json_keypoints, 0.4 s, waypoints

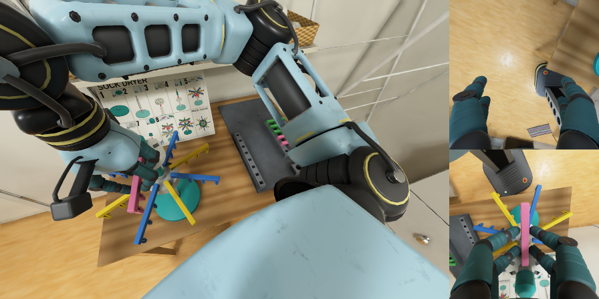R 307 11 312, 3 0 -100, 46 89 1, 13, tips 18 -14 131, 19 16 131, -19 15 131, -19 -14 131. L 354 379 236, 0 0 -100, 0 -100 0, 112, tips 19 66 131, 19 -66 131, -19 -66 131, -19 66 131. Base. Head -38 54. Camera 110 -43 572, 46 -36 -81, -62 -79 0
{"right": {"points": [302.4, 11.2, 431.7, 298.8, -4.1, 311.6, 314.2, 25.3, 312.0], "thumb": [18.4, -13.9, 130.8], "index": [18.6, 15.5, 130.5], "middle": [-18.6, 15.2, 131.3], "ring": [-18.6, -13.9, 130.6]}, "left": {"points": [353.8, 379.1, 356.2, 353.6, 313.0, 236.4, 353.5, 444.7, 236.1], "thumb": [18.6, 66.1, 131.0], "index": [18.6, -66.1, 131.0], "middle": [-18.6, -66.1, 131.0], "ring": [-18.6, 66.1, 131.0]}, "base": [0.0, 0.0, 0.000], "head": [-0.663, 0.943]}

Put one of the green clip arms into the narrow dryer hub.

{"right": {"points": [301.1, 7.9, 454.5, 294.0, -12.9, 334.1, 317.3, 28.8, 335.0], "thumb": [18.4, -22.3, 130.9], "index": [18.6, 22.0, 130.5], "middle": [-18.6, 21.9, 130.8], "ring": [-18.6, -21.8, 130.7]}, "left": {"points": [353.9, 378.9, 356.2, 353.7, 312.9, 236.3, 353.6, 444.6, 236.2]}, "base": [0.0, 0.1, 0.000]}
